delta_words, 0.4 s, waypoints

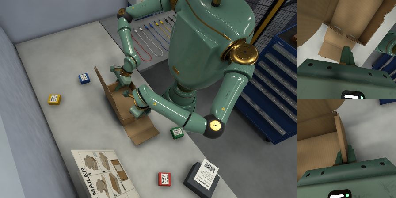R -108 922 655, -43 86 -25, -51 0 86, 11. L 41 821 433, 1 99 12, 68 -10 72, 0. Base. Camera 945, 8 84 54, 100 -10 0

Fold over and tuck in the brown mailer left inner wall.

R down 5 near 1 tipleft 1 close 1 L right 21 up 4 near 22 tipaway 6 ccw 17 tipright 2 B500500500
